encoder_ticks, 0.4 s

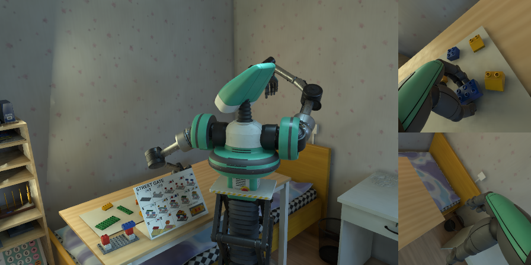R joints 121 16 -81 70 -98 95 -128, 528 -20 642, 0 0 -100, 100 0 0, 96, tips 15 -12 123, 21 106 124, 4 106 125, -13 107 122, -28 104 102. L joints -23 61 -7 92 15 -57 96, 319 561 24, 1 0 -100, -40 -92 0, 38, tips 15 -20 125, 24 -72 126, 6 -73 126, -10 -40 66, -22 -39 60. Torso joints 411. Base. Camera -1400 -326 971, 89 35 -27, 36 -93 -4
3423,2236,1127,2839,929,3124,594,96,15,-12,123,21,106,124,4,106,125,-13,107,122,-28,104,102,1786,2740,1965,3092,2214,1405,3139,38,15,-20,125,24,-72,126,6,-73,126,-10,-40,66,-22,-39,60,411,0,0,2048

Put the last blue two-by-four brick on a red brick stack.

3423,2235,1127,2839,929,3124,594,96,15,-12,123,21,106,124,4,106,125,-13,107,122,-28,104,102,1785,2740,1966,3092,2214,1405,3139,14,15,-30,123,24,-65,124,6,-66,124,-10,-41,66,-21,-39,60,411,0,0,2048
